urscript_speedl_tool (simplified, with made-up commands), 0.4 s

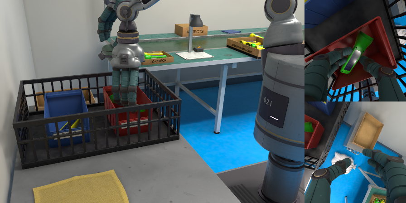R -186 289 1369, -35 94 3, -68 -27 68, 56, tips 0 -28 232, 37 36 235, 0 56 235, -37 86 235. L -91 469 1074, 0 100 -5, 15 5 99, 43, tips 0 30 238, 37 -21 235, 0 -42 237, -37 -86 235. Camera 1318, 0 41 91, 100 -1 0

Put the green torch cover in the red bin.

right: speedl(in_tool([0.000, 0.000, 0.000, 0.00, 0.00, 0.00]), a=5)
right: rq_move(184)
right: set_thumb([0.000, 0.000, 0.000])
right: set_index([0.000, 0.000, 0.000])
right: set_middle([0.000, 0.000, 0.000])
right: set_ring([0.000, 0.000, 0.000])
left: speedl(in_tool([0.000, 0.005, 0.121, 0.00, 0.00, 0.00]), a=5)
left: rq_move(219)
left: set_thumb([0.000, 0.000, 0.000])
left: set_index([0.000, 0.000, 0.000])
left: set_middle([0.000, 0.000, 0.000])
left: set_ring([0.000, 0.000, 0.000])
